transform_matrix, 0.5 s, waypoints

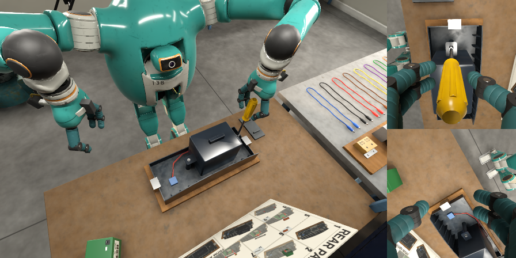R 367 -306 309, 0 0 -100, -86 51 0, 55, tips 0 -37 146, 12 35 147, -12 35 147. L 457 149 271, 0 -1 -100, 100 -7 0, 38, tips 0 28 145, 12 -27 147, -12 -28 147. Base. Camera 706 -221 742, -47 30 -83, 47 88 6
right matrix: -0.505 -0.863 -0.001 0.367 -0.863 0.505 -0.004 -0.306 0.004 -0.002 -1.000 0.309; gripper: 0.055; thumb: 0.000 -0.037 0.146; index: 0.012 0.035 0.147; middle: -0.012 0.035 0.147
left matrix: 0.075 0.997 0.003 0.457 0.997 -0.075 -0.006 0.149 -0.006 0.004 -1.000 0.271; gripper: 0.038; thumb: 0.000 0.028 0.145; index: 0.012 -0.027 0.147; middle: -0.012 -0.028 0.147
base: 0.000 0.000 0.000

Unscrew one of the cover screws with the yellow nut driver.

right matrix: -0.505 -0.863 -0.001 0.367 -0.863 0.505 -0.004 -0.306 0.004 -0.001 -1.000 0.308; gripper: 0.056
left matrix: 0.925 0.379 -0.006 0.458 0.379 -0.925 -0.001 0.147 -0.006 -0.002 -1.000 0.271; gripper: 0.039; thumb: 0.000 0.029 0.146; index: 0.012 -0.027 0.146
